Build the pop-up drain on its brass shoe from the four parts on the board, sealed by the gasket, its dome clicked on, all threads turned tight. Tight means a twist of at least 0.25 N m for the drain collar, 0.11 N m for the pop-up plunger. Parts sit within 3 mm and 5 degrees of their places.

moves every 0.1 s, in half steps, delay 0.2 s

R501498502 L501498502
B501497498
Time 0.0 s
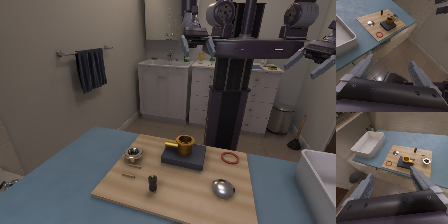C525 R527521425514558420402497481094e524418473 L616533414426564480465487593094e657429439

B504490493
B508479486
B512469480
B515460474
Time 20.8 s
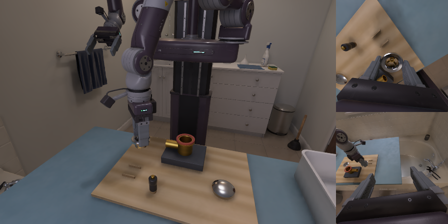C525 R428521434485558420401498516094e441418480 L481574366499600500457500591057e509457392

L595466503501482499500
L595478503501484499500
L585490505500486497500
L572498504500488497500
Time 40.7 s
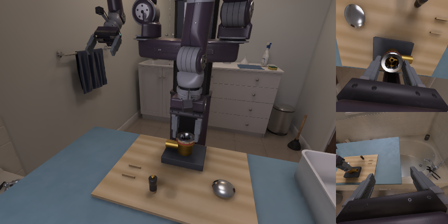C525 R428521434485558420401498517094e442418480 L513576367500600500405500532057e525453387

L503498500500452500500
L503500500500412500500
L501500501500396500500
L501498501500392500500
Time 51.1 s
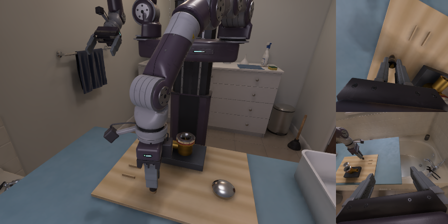C525 R428521434485558420401498517094e442418480 L490587333501600500509500600021e520488380

L508448510500488500500
L514432518500476500500
L527428536501468501500
L539434552503464500500
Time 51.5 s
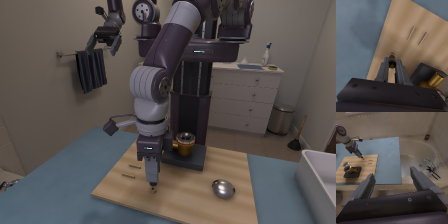C525 R428521433485558420401498517094e441418480 L490579334500600499503501600021e520475380

L547446564503462500500
L550458570501462499500
L553470575501462499500
L554480577503462500500
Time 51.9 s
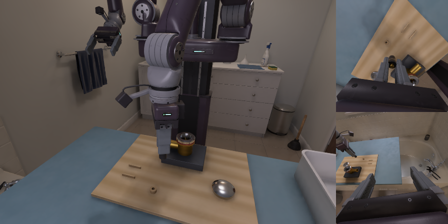C525 R428521434485558420401498516094e441418480 L498566346499600499476501597021e524454385

L551490571503466500500
L545500563501472499500
L535506548501482499500
L523506532
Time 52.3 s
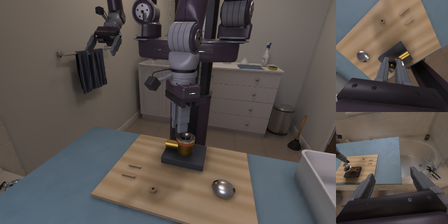C525 R428521434485558420401498516094e441418480 L509563361500600500452500588021e528444391

L511504515
hold
hold
hold
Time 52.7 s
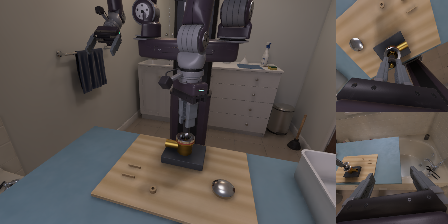C525 R428521434485558420401498517094e442418480 L513564367500600500447500585021e528443392

L503500503
L502504504
L502508504
L503508503
L501508501
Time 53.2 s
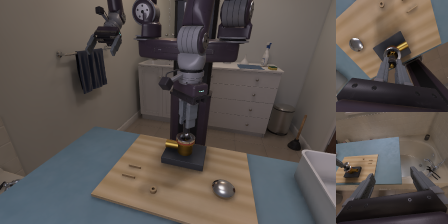C525 R428521434485558420401498517094e442418480 L513565367500600500447500585021e528444391

L501510501
L501510501
L501510501
L501508501
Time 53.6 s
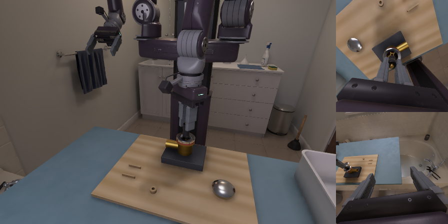C525 R428521434485558420401498517094e442418480 L513567367500600500447500585021e527446390

L503508500
L503510500
L501510501
L501508501
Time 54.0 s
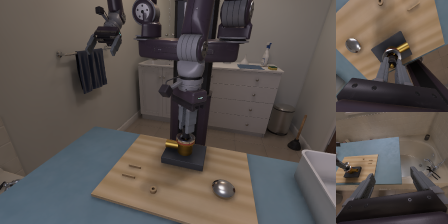C525 R428521434485558420401498517094e442418480 L513570367500600500447500585021e527448390

L501508501
L501508501
L501506501
hold
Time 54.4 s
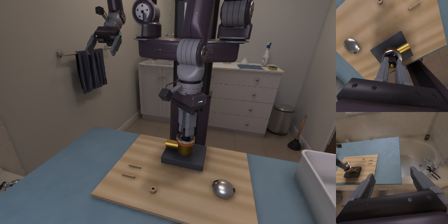C525 R428521434485558420401498517094e442418480 L513572367500600500447500585021e526450389

hold
L501500501500544500500
L501500501500588500500
L501500501500604500500
